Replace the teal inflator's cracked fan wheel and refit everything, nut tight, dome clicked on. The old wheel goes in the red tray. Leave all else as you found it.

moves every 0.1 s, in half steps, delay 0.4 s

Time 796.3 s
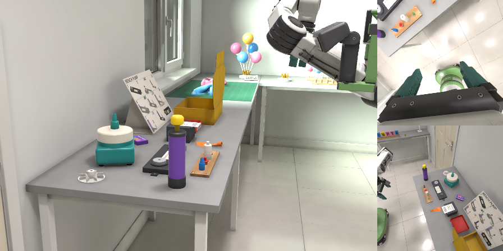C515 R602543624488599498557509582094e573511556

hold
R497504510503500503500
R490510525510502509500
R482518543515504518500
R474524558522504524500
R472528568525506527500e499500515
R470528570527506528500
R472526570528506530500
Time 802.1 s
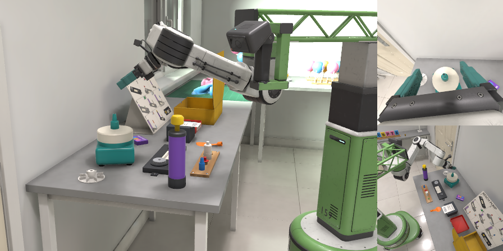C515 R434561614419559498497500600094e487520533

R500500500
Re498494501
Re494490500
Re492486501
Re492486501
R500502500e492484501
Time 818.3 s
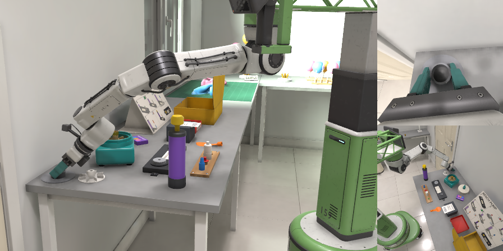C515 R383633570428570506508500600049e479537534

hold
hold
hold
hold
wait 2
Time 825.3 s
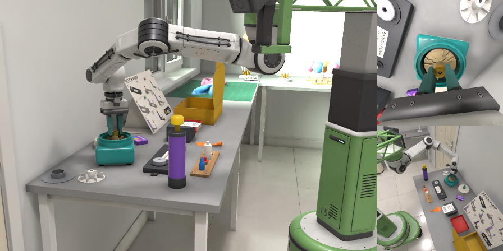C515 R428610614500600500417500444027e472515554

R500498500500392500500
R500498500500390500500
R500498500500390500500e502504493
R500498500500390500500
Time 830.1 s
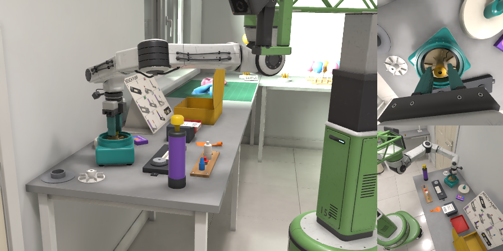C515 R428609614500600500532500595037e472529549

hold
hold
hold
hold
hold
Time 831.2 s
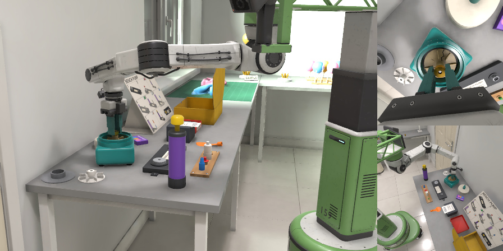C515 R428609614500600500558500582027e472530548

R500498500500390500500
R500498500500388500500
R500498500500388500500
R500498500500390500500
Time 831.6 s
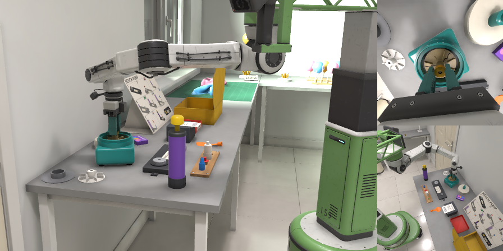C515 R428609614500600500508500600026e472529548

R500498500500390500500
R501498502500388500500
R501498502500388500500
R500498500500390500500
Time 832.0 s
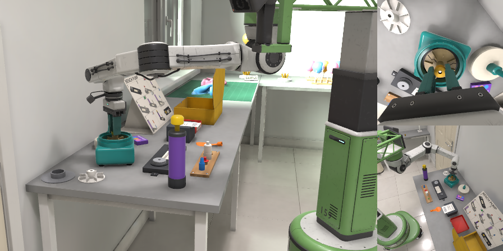C515 R428609614500600500432500574026e472531548

R500498500500390500500
R500498500500388500500
R500498500500388500500
R500498500500390500500
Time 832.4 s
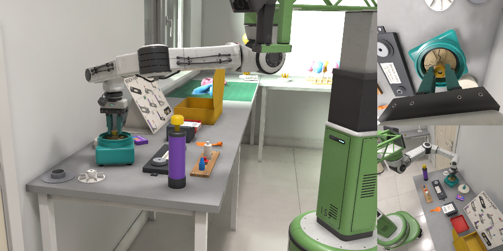C515 R428609614500600500400500501026e472532547

R500498500500390500500
R500498500500388500500
R500498500500388500500
R500498500500388500500
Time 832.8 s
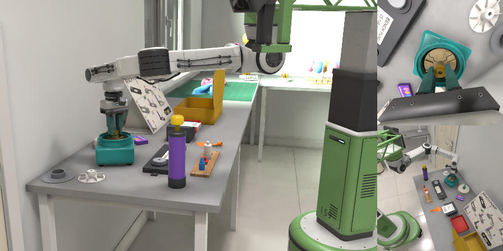C515 R428609614500600500431500427026e473534547

R500498500500390500500
R500498500500390500500
R500498500500388500500
R500498500500388500500
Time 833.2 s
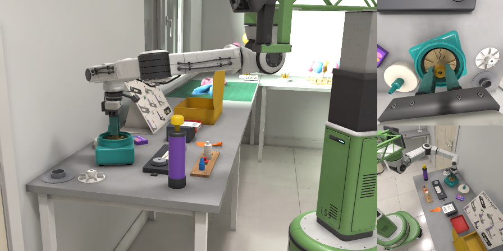C515 R428609614500600500507500400026e473536547

R500498500500390500500
R500498500500390500500
R500498500500388500500e490412512
R500498500500396500510
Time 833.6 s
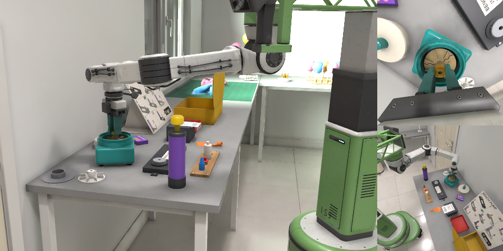C515 R428609614500600500578500437026e473539546

R500498500500432500500
R500498500500474500500
hold
hold
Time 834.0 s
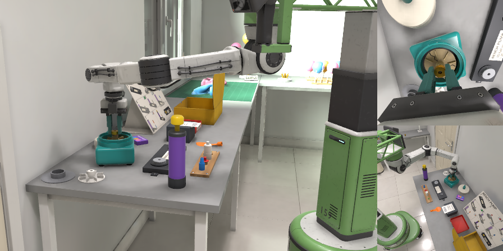C515 R428609615500600500599500513027e473534547

hold
R502500499500508500500
R502500499500546500500
R500500500500588500500
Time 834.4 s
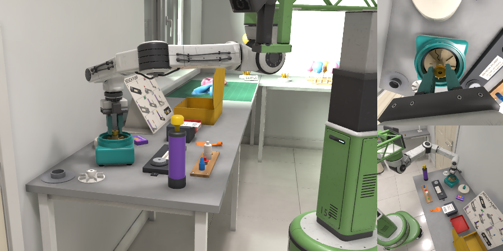C515 R428609615500600500590500543033e472530548

R500500500500608500500
R500500500500612500500
R501500502500612500500
R500498500500610500500
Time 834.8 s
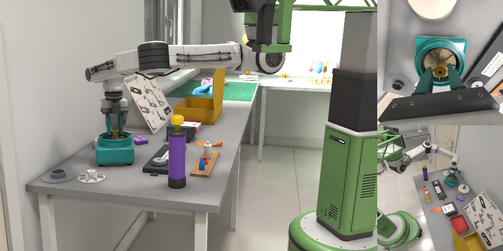C515 R428609614500600500596500529036e472530548

R500498500500610500500
R502500499500612500500
R500500500500612500500
R500498500500612500500
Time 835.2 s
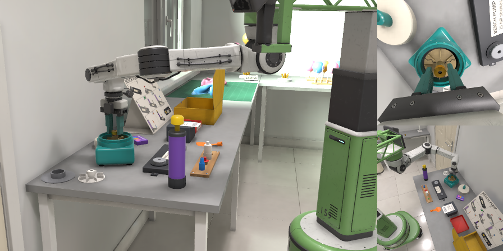C515 R428609615500600500587500451036e473533547

R500500500500612500500
R500500500500612500500
R500500500500612500500
R500500500500612500500
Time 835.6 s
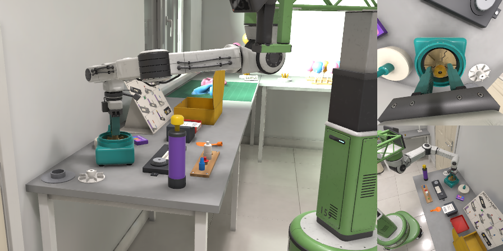C515 R428609614500600500523500403036e473536547

R500500500500610500500
R500498500500610500500
R502498499500612500500
R502500499501612502500
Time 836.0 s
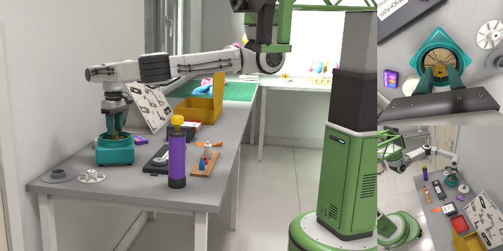C515 R428609615500600500443500418036e473538547

R500500500501612502500
R501500502500612500500
R501498502500612500500
R500498500500612500500
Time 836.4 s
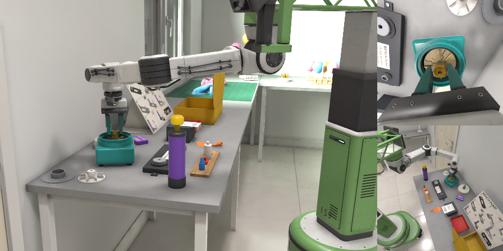C515 R428609614501600500401501486036e473539547

R499498498500612500500
R500500500500610500500e490408512
R500500500500610500500
R497494497501612502500
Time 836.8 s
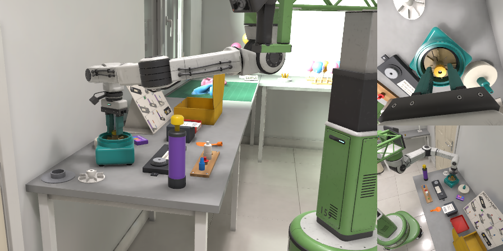C515 R428609615500600500423500564036e473541546

R502502499502612499500
R500498500500604500500
R500500500500566500500
R500500500500524500500
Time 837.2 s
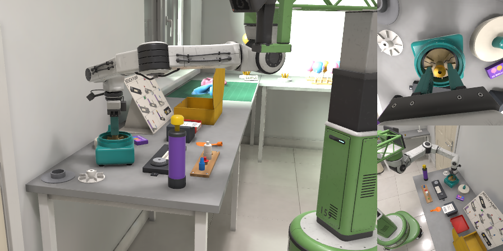C515 R428609615500600499484500599036e472530548

hold
R501498502500500500463e498472505
hold
hold
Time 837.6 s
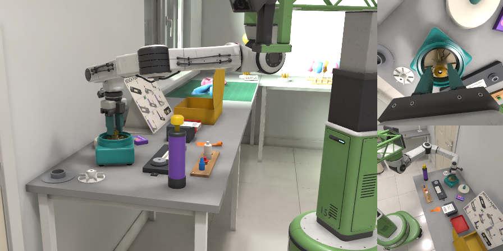C515 R428609614500600500559500581036e472533547

hold
hold
hold
hold
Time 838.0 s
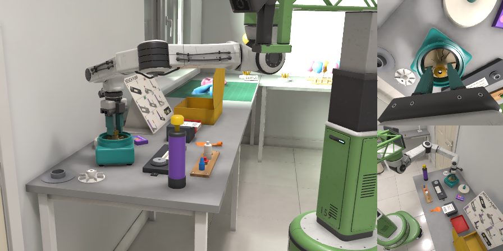C515 R428609614500600500561500579036e472529548

hold
R500500500500454500500
R500500500500408500500
R500500500500390500500
R500500500500388500500
R500500500500388500500
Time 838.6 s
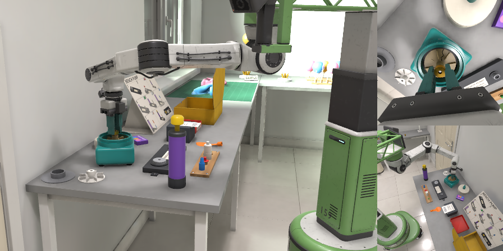C515 R428609614500600500561500579026e472529548

R500500500500388500500
R501500502500388500500
R501500502500388500500
R501500502500388500500
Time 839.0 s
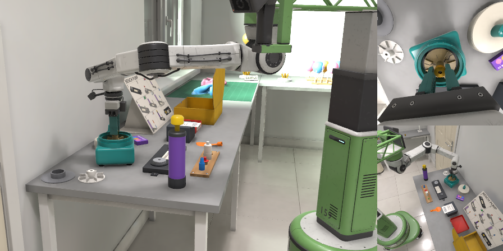C515 R428609614500600500491500600026e472531548

R500500500500388500500
R500500500500390500500
R501500502500390500500
R501500502500388500500
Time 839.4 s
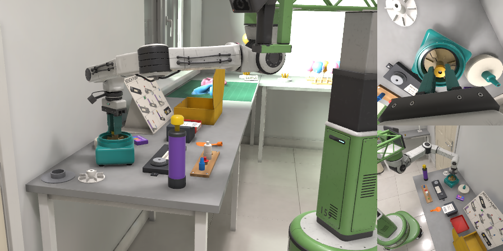C515 R428609614500600500427500568026e472532547

R501500502500388500500
R500500500500388500500
R500500500500388500500
R500500500500388500500
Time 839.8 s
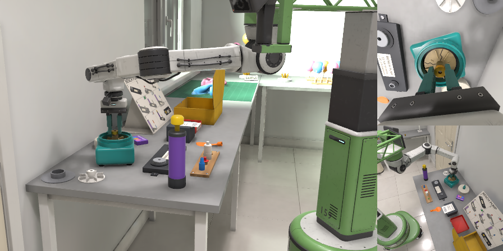C515 R428609614500600500401500483026e473534547

R500500500500388500500
R500500500500388500500
R500500500500388500500
R500500500500388500500
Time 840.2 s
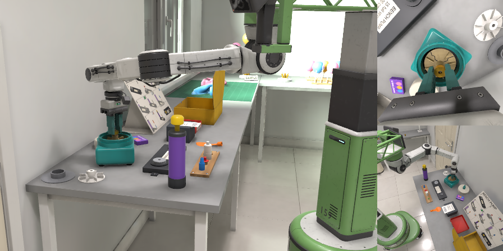C515 R428609614500600500446500416026e473536547

R500500500500388500500
R500500500500388500500
R500500500500388500500
R500500500500388500500e488412513
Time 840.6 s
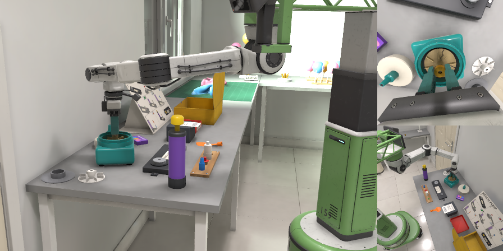C515 R428609614500600500526500403026e473539547

R500500500500388500500
R499500498498384501500
R500500500498394501510
R500500500500434500500
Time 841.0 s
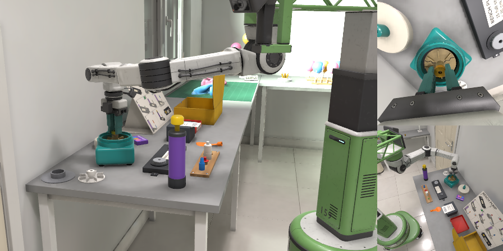C515 R428609615500600500589500454026e474542546

R500500500500476500500
hold
hold
hold
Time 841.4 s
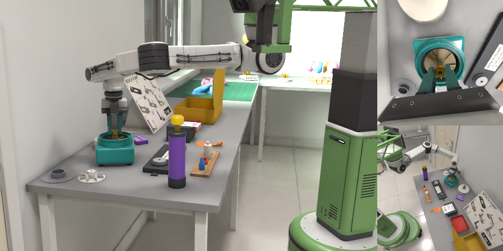C515 R428609615500600500595500532026e472531548

R500498500500508500500
R500498500500546500500
R502500499500588500500
R502500499500608500500
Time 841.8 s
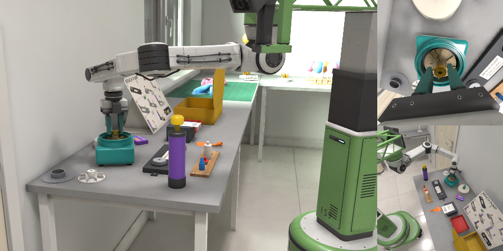C515 R428609614500600500591500542036e472531548

R500500500500610500500
R501498502500610500500
R500498500500612500500
R500500500500612500500
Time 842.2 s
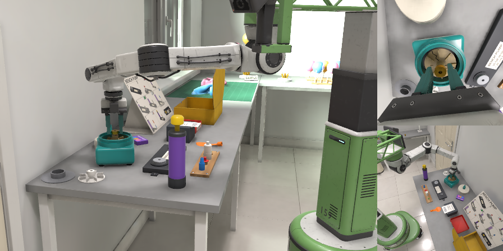C515 R428609614500600500599500510036e472532547

R500500500500612500500
R500500500500612500500
R502500499500612500500
R500500500500612500500
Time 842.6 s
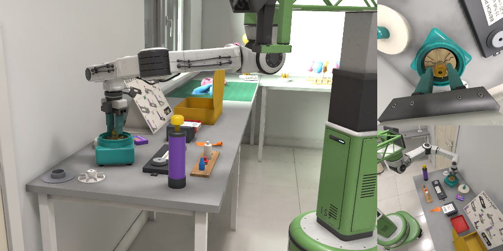C515 R428609615500600500575500434036e473535547

R500500500500612500500
R500500500500610500500
R500498500500610500500
R500498500500612500500
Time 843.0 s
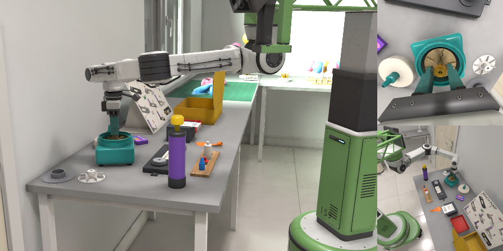C515 R428609614500600500502500400036e473537547

R500500500500612500500
R500500500500612500500
R502500499501612502500
R503500501501612502500
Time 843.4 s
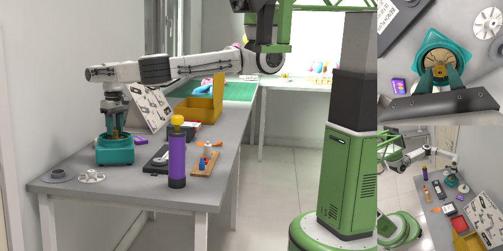C515 R428609614500600500428500431036e473539547

R500498500500612500500
R500498500500612500500
R500500500500610500500
R500500500500610500500
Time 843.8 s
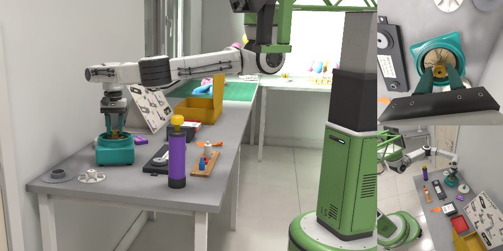C515 R428609614500600500400500496036e473540546

R500500500500612500500e488406513
R500498500500612500500
R497494497501612502500
R502502499502612499500
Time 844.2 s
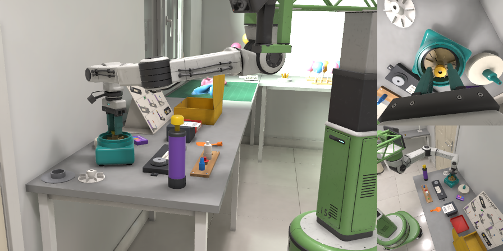C515 R428609614500600500437500578036e474541546

R500498500500604500500
R500498500500566500500
R500500500500524500500
hold
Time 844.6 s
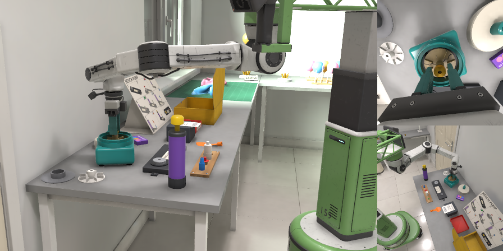C515 R428609615500600500505500600036e472531548

R501500502500500500464e498472505
hold
hold
hold
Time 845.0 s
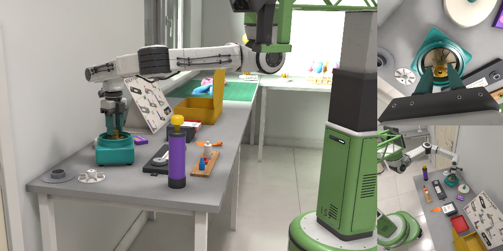C515 R428609614500600500561500580036e473533547

hold
hold
hold
hold
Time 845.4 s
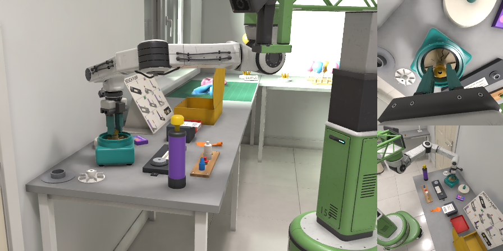C515 R428609614500600500561500579027e472529548

R500498500500454500500
R500498500500408500500
R500498500500390500500
R500496500500390500500
R500496500500388500500
R500496500500388500500
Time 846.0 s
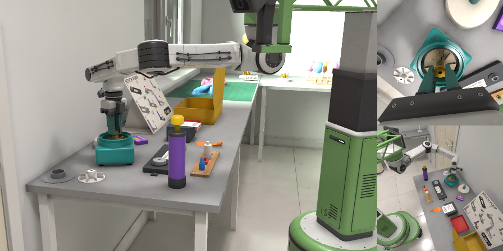C515 R428609614500600500550500587026e472529548

R501496502500388500500
R501496502500388500500
R501496502500388500500
R500496500500396500500
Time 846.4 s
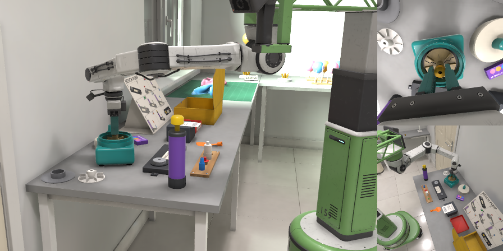C515 R428609614500600500471500596026e472531548

R500498500500436500500
R500498500500476500500
hold
hold
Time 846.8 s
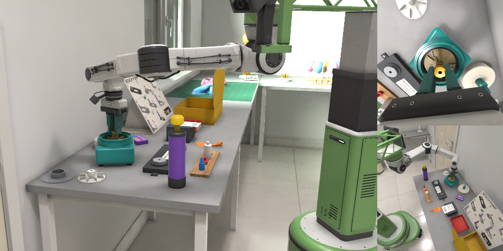C515 R428608614500600500410500543026e472532547

R503484501500504500500
R507470506500508500500
R519468523500518500500
R532478541500528500500
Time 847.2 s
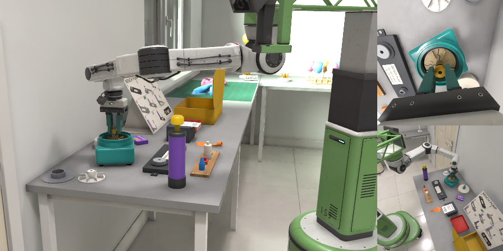C515 R428608614500600500401500515026e473533547

R545488558500534500500
R552496566500536500500e488494536
R552506566500536500500e488496538
R548512561500536500500e489502540
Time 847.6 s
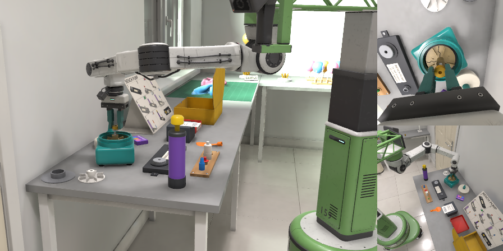C515 R429604616500600500402500522026e472531548

R544518556500536500500
R540524551500536500500
R535534545500536500500
R528544537502536499500
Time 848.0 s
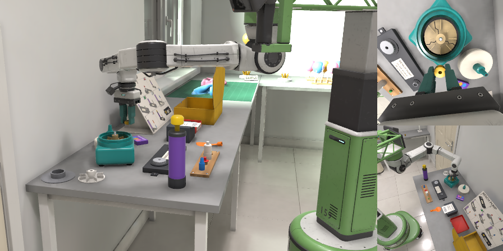C515 R440603630500600500411500546026e470529555

R520556527502536499500e498532524
R512568517500534500500e499534526
R507578508500534500500e501542521
R503580503500534500500e505548513
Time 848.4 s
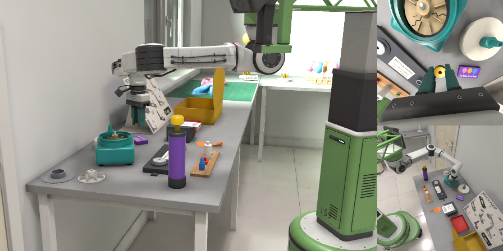C515 R447607640500600500425500566026e469533563

R500568500500528500500e504536511
R500550500500520500500e503528509
R500532500501510502500
R500520500
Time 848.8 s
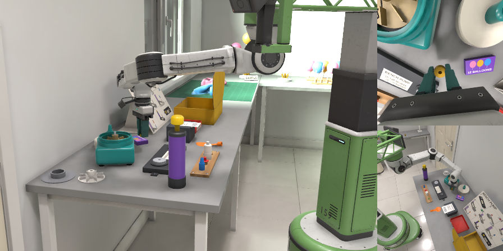C515 R451623645500600500448500585026e468541568

R502510499500500500500
hold
hold
R500500500500500500518
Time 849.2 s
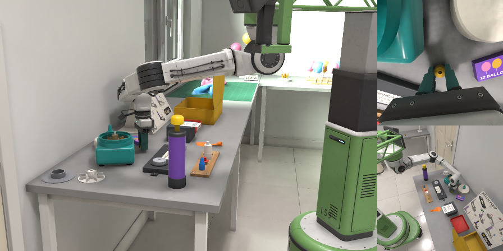C515 R451635645500600500462500592026e469548570

hold
hold
hold
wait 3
R500498500
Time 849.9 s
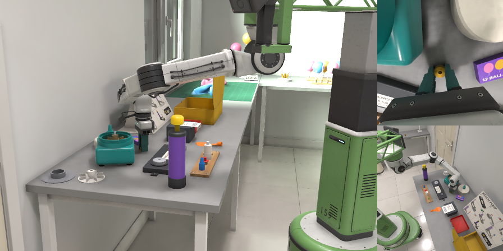C515 R451636645500600500462500592026e469549570

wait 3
R500478500501502502500
R497454499500506506500
R492432496499514515500e492444490
R488424491497520522500e493428486
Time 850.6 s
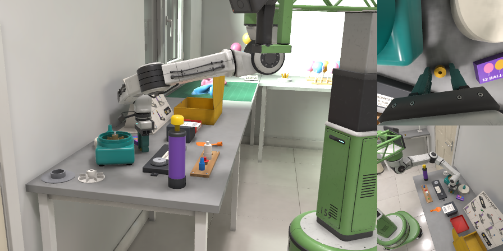C515 R451636645500600500462500592044e469549570

R484422485497524527500
R480428480497526527500
R475436473499526526500
R471446466499526526500
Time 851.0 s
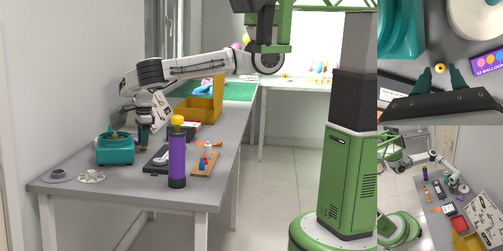C515 R451627645494600500467498594044e469542568

R463454458497526527500
R459462453498526529500e516454450
R454470444500526528500e520460444
R450478438499524526500
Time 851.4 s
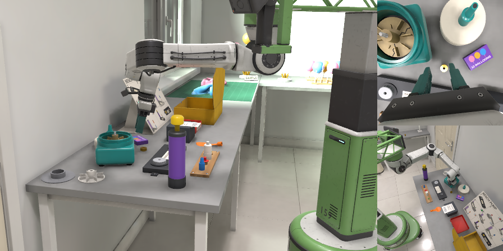C515 R447614641477597501483495598044e469528562

R447488432499524526500
R449494436499524526500
R460500449499518520500
R475504467498512513500
